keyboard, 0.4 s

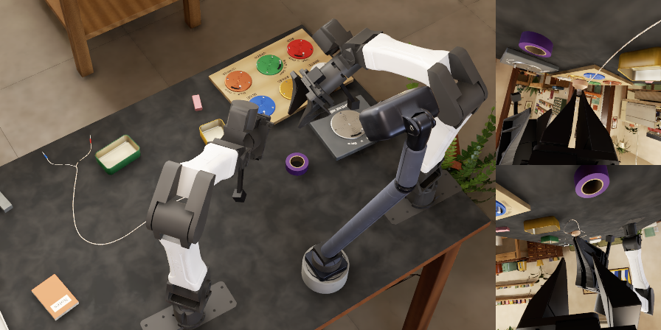R 106 1462 1191, -75 53 -39, 47 2 -88, 41. L 15 1507 1147, 33 57 75, -92 -1 40, 7. Camera 1595, 0 81 59, 100 0 0

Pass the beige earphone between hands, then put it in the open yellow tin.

R> a42 f18 s2 q6 L> a14 r16 s3 i2 e16 l1 x7
